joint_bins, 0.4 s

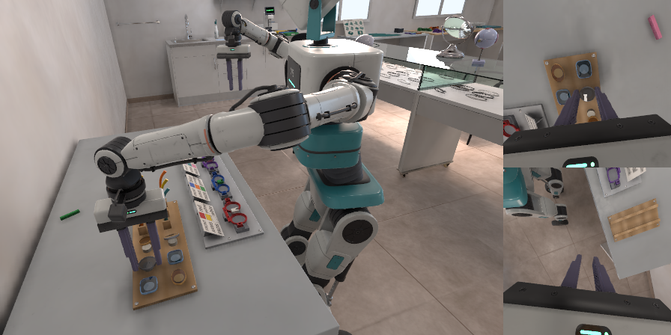R joints 101 82 -71 121 -72 114 -33, 319 -369 220, 0 0 -100, 97 -23 0, 28. L joints 104 51 -122 71 -74 74 -59, 538 414 36, 0 0 -100, 96 27 0, 38. Torso joints 367. Base. Camera 318 915 534, -4 -88 -48, -100 6 -3

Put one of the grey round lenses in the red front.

128 128 128 128 128 128 128 56 146 146 127 174 118 135 156 74 128 128 128 128
